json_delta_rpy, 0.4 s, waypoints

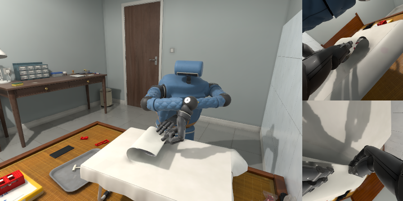R 760 -374 320, -22 -83 -51, 76 18 -62, 0, tips 15 38 124, 24 51 125, 6 44 67, -13 42 60. L 614 -299 268, 17 -26 -95, -52 80 -31, 28, tips 58 -103 74, 33 -143 97, 6 -153 101, -22 -144 97. Camera 1436 -623 732, -93 24 -28, 25 97 1

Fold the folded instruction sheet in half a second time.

{"right": {"position": {"x": 0.4, "y": -1.0, "z": -0.6}, "rotation": {"roll": 0.0, "pitch": 0.0, "yaw": -0.3}, "grip": 0.05, "thumb": {"thumb_x": 1.0, "thumb_y": -11.0, "thumb_z": -1.0}, "index": {"index_x": 1.0, "index_y": 14.1, "index_z": 0.0}, "middle": {"middle_x": 0.0, "middle_y": 0.0, "middle_z": 6.1}, "ring": {"ring_x": 0.0, "ring_y": -1.0, "ring_z": 5.0}}, "left": {"position": {"x": 0.1, "y": 0.1, "z": 0.0}, "rotation": {"roll": 0.0, "pitch": 0.1, "yaw": 0.1}, "grip": 0.28, "thumb": {"thumb_x": -0.3, "thumb_y": -0.1, "thumb_z": 0.0}, "index": {"index_x": 0.0, "index_y": 0.1, "index_z": 0.1}, "middle": {"middle_x": 0.0, "middle_y": 0.8, "middle_z": 0.7}, "ring": {"ring_x": -0.1, "ring_y": 0.1, "ring_z": 0.1}}}
